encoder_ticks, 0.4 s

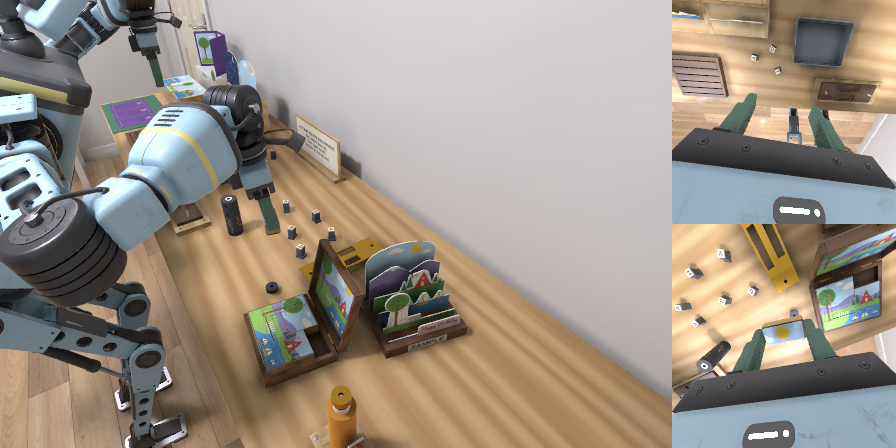R joints 115 86 -73 120 90 -96 49, 413 -444 178, 14 -4 -99, -26 -97 1, 54. L joints 138 49 -78 122 116 -105 69, 382 200 283, 0 0 -100, -16 -99 0, 74. Torso joints 384. Base. Camera 203 -1046 605, 41 70 -59, 85 -53 -4
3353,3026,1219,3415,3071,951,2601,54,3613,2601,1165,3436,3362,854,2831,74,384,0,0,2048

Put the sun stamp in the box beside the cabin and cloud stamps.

3302,3124,1226,3256,3067,1007,2318,45,3613,2601,1165,3436,3362,853,2831,74,384,0,0,2048
